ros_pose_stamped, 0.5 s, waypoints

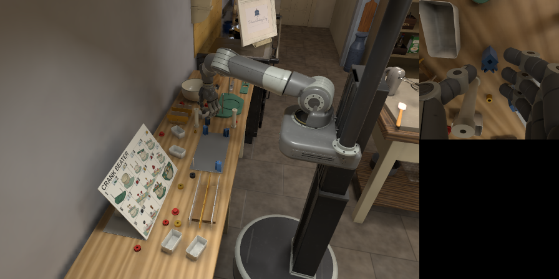R 598 -392 84, 0 1 -100, -90 44 1, 36, tips 0 -30 176, 30 29 178, 0 29 179, -30 29 178. Base. Camera 189 1060 1036, 21 -77 -61, -96 -27 1
pose: {position: {x: 0.5979, y: -0.3916, z: 0.0842}, orientation: {x: -0.528, y: 0.849, z: 0.003, w: 0.000}}
gripper: {position: 0.0358}
thumb: {thumb_x: 0.0000, thumb_y: -0.0303, thumb_z: 0.1760}
index: {index_x: 0.0303, index_y: 0.0286, index_z: 0.1782}
middle: {middle_x: 0.0000, middle_y: 0.0288, middle_z: 0.1786}
ring: {ring_x: -0.0303, ring_y: 0.0285, ring_z: 0.1780}
base: {forward: 0.0000, left: 0.0000, turn_left: 0.000}

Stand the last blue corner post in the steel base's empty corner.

pose: {position: {x: 0.5975, y: -0.3911, z: 0.0476}, orientation: {x: -0.528, y: 0.849, z: 0.003, w: 0.001}}
thumb: {thumb_x: 0.0000, thumb_y: -0.0302, thumb_z: 0.1759}
index: {index_x: 0.0303, index_y: 0.0284, index_z: 0.1781}
middle: {middle_x: 0.0000, middle_y: 0.0282, middle_z: 0.1786}
ring: {ring_x: -0.0303, ring_y: 0.0290, ring_z: 0.1780}
